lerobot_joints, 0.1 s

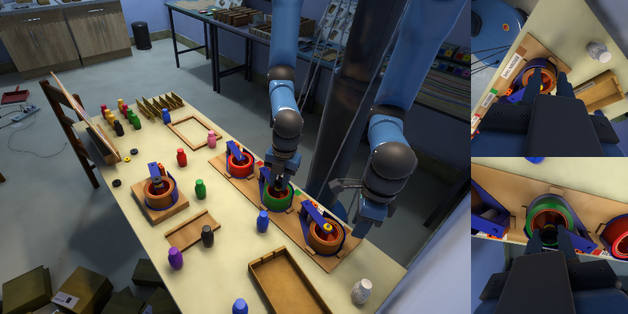R joints -47 10 91 0 -100 23, 364 90 82, 0 0 -100, 40 -92 0, 28. L joints 26 -8 119 0 -110 94, 347 345 123, 0 0 -100, 87 50 0, 29. Torso joints 779. Base. Camera 828 456 694, -47 -59 -66, -78 62 0
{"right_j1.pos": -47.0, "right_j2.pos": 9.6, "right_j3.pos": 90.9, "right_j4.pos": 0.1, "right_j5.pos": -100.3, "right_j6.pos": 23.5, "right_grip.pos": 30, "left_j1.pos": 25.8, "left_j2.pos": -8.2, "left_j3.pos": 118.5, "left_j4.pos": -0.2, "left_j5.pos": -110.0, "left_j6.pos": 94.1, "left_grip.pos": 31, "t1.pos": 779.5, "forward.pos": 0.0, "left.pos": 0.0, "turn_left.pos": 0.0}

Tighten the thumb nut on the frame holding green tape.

{"right_j1.pos": -47.1, "right_j2.pos": 9.6, "right_j3.pos": 90.8, "right_j4.pos": 0.0, "right_j5.pos": -100.3, "right_j6.pos": 49.3, "right_grip.pos": 0, "left_j1.pos": 25.8, "left_j2.pos": -8.2, "left_j3.pos": 118.5, "left_j4.pos": -0.2, "left_j5.pos": -110.0, "left_j6.pos": 94.1, "left_grip.pos": 31, "t1.pos": 779.5, "forward.pos": 0.1, "left.pos": 0.0, "turn_left.pos": 0.0}
